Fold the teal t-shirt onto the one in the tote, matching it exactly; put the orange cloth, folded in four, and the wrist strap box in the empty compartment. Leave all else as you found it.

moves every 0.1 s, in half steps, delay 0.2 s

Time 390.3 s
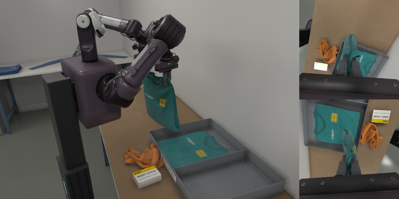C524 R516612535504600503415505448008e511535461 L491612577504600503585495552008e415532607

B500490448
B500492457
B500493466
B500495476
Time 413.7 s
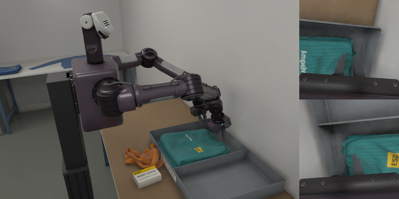C524 R587690528525597508408526470016e531588467 L572690575525596508592474530018e490588590

R512514506500500497508 L512514506500500497507
R513520507500500497500 L515518506500500497500
R513522510502500496512 L515522506502500496504e507540479
R511524507502500496500 L512524506502500496500
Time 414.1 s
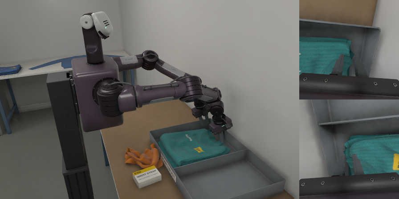C524 R590694529526596508409527470023e530591470 L575694576526596508591473530025e491590587

R511524504502500496500e492540519 L508526504502500496500
R507526502 L505524504
R504526499500500497500 L501526502500500497500
R503522500 L500524500
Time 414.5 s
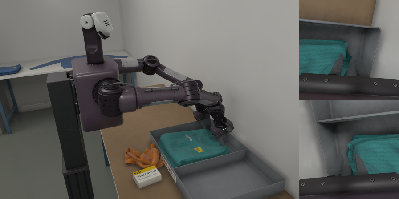C524 R594699531528595509409530470028e529597474 L578699577528595510591470529029e492597584

R500520500502500499503 L497522500
R497516500 L498514501
R496510498 L497510500
L497504500500500500503
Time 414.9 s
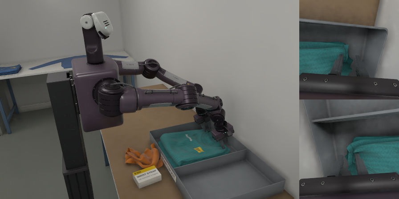C524 R595705531529595510410531470028e528602476 L579705578529595509591469530029e493602582

L494502499
R496502498
L496500501500500500503
hold
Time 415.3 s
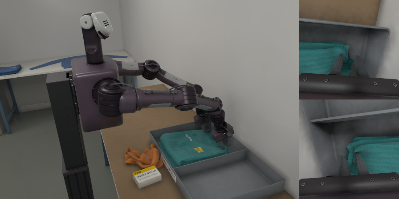C524 R595705531530595510410531470031e527603477 L579706578529595509591469530028e493603581

L494502499
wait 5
L494500499
hold
hold
hold
R496500495
R501500494 L497500502
R504500492 L499500506
R508500491 L502500506
